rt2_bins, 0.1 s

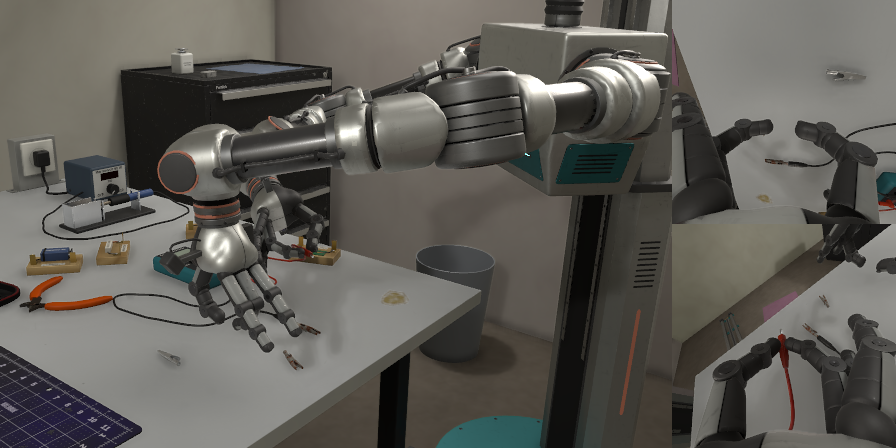R 531 153 859, -31 88 -35, 93 19 -32, 3, tips 0 -13 144, 23 78 145, 0 8 145, -23 78 145. L 655 334 819, -6 6 -100, 64 -77 -8, 22, tips 0 21 129, 23 -98 133, 0 -19 131, -23 -103 129. Base. Camera 663 1194 1249, -17 -93 -31, -99 17 2

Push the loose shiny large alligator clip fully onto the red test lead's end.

0 128 128 128 128 128 128 255 128 128 128 128 128 128 128 128 128 128 128 128 135 127 128 127 127 162 209 128 128 128 128 128 128 128 128 128 128 128 128 128 128 128
